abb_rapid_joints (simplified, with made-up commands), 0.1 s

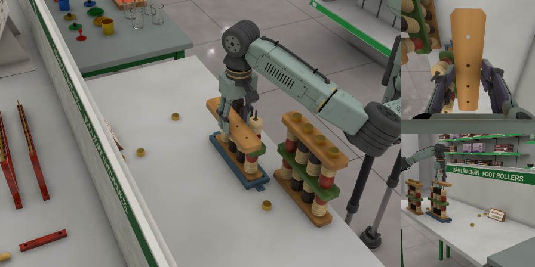R joints -19 110 71 86 -110 -109 29, 684 -233 255, 0 0 -100, 98 -20 0, 53. Torso joints 620. Base. Camera 1329 485 1021, -46 -61 -64, -80 59 0
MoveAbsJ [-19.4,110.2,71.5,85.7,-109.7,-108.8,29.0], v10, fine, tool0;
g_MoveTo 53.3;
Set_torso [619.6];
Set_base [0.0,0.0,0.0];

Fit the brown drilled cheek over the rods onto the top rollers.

MoveAbsJ [-16.3,113.4,69.4,85.5,-113.3,-110.5,24.0], v300, fine, tool0;
g_MoveTo 43.9;
Set_torso [618.8];
Set_base [-0.2,-0.1,0.0];
